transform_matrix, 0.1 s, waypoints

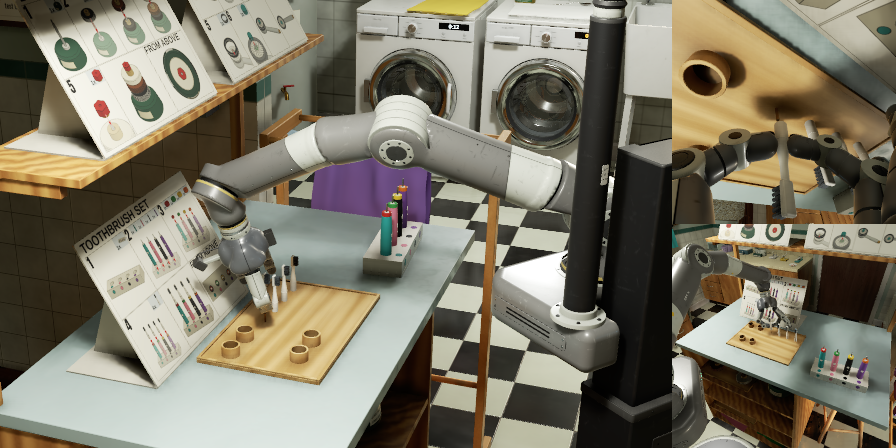R 545 422 906, 2 -34 -94, 94 -32 13, 7, tips 0 -18 158, 30 105 172, 0 12 159, -30 105 172. Camera -1172 1296 1867, 79 -48 -38, -52 -86 0
matrix: 0.349 0.937 0.017 0.545 0.885 -0.324 -0.336 0.422 -0.309 0.132 -0.942 0.906; gripper: 0.007; thumb: 0.000 -0.018 0.158; index: 0.030 0.105 0.172; middle: 0.000 0.012 0.159; ring: -0.030 0.105 0.172

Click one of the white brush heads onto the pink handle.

matrix: 0.341 0.940 0.026 0.550 0.889 -0.314 -0.334 0.420 -0.306 0.137 -0.942 0.941; gripper: 0.000; thumb: 0.000 -0.009 0.153; index: 0.030 0.100 0.175; middle: 0.000 0.000 0.153; ring: -0.030 0.101 0.174
